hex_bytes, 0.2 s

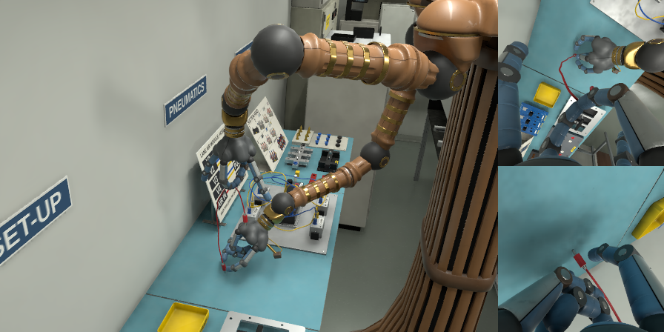R -50 1028 1315, -67 70 -27, -66 -72 -21, 0, tips 0 32 135, 30 0 179, 0 -24 86, -30 0 179. L -31 712 1293, 0 100 0, 52 0 85, 0, tips 0 7 164, 116 0 177, 1 -7 164, -123 0 175. Base. Camera 1071, 1 44 90, 100 -2 0

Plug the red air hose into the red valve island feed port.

80382D86C800800800FFF800800800800800800800800800800800800800800800800800800FFA800800800800800800800800800800800800800800800
